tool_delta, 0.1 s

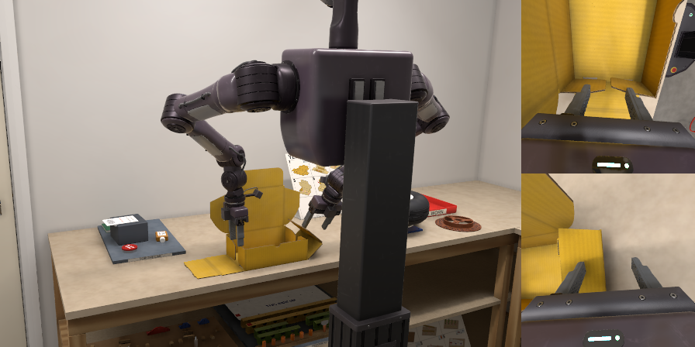R 203 572 1737, -35 87 34, 88 19 43, 75. L -72 580 1600, 4 100 2, 41 0 -91, 56. Base. Camera 664, 0 22 98, 100 -1 0

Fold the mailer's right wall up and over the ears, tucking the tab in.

R502467499495501497501 L498500508499500500501 B500500500
